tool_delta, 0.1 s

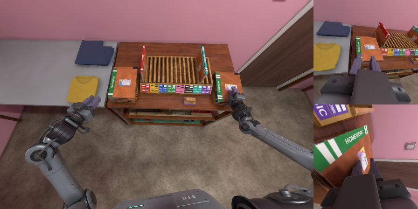R 519 691 370, 22 36 91, 9 -93 35, 27. L -317 534 238, 22 44 87, 97 0 -24, 28. Base. Camera 789, 0 93 36, 100 0 0

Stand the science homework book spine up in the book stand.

R500495497501500500501 L500500500 B500500500
